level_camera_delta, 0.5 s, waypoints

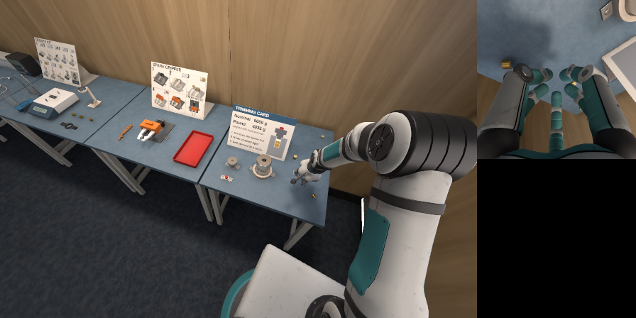R 321 793 490, 6 94 33, 36 -32 88, 27, tips 0 -22 147, 20 -7 146, 12 17 146, -12 17 146, -20 -7 146. Base. Camera 905, 0 80 60, 100 0 0

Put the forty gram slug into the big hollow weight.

R501500500507612538512t500494500i507498501m503504500r497504501l493498501
